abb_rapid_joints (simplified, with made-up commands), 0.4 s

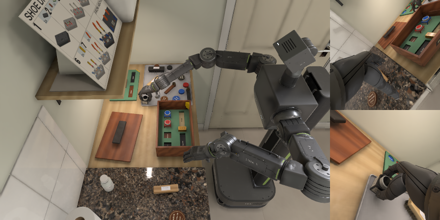R joints 90 22 -112 52 62 -44 65, 746 -209 33, 12 -3 -99, 96 -24 13, 38, tips 12 13 105, 20 63 106, 6 64 106, -8 33 56, -18 33 50. L joints -15 118 17 124 91 -43 36, 468 285 191, 0 0 -100, -97 25 0, 81, tips 13 10 103, 18 -89 104, 3 -90 105, -11 -90 102, -24 -88 86. Torso joints 733. Base. Camera 576 732 1088, 3 -63 -78, -100 -1 -3
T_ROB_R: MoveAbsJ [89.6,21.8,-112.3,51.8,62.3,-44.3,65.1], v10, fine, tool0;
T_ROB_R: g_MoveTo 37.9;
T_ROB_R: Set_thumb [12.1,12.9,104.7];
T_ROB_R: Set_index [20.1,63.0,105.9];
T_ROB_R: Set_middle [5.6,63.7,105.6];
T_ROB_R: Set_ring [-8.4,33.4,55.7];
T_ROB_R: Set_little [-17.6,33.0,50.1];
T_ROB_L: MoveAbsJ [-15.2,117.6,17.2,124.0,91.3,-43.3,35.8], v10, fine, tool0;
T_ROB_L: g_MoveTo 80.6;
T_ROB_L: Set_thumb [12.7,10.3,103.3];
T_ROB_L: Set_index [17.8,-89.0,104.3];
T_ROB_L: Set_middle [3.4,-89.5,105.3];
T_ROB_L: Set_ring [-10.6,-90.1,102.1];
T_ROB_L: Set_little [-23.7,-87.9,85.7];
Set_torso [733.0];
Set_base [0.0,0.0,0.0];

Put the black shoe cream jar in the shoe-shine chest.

T_ROB_R: MoveAbsJ [95.3,23.0,-113.7,59.8,62.7,-48.5,68.2], v80, fine, tool0;
T_ROB_R: g_MoveTo 20.3;
T_ROB_R: Set_thumb [14.2,36.6,99.4];
T_ROB_R: Set_index [18.9,50.9,102.6];
T_ROB_R: Set_middle [4.5,54.7,102.1];
T_ROB_R: Set_ring [-8.4,33.4,52.7];
T_ROB_R: Set_little [-16.8,33.0,47.2];
T_ROB_L: MoveAbsJ [-15.1,117.4,17.0,124.1,91.1,-43.3,35.9], v10, fine, tool0;
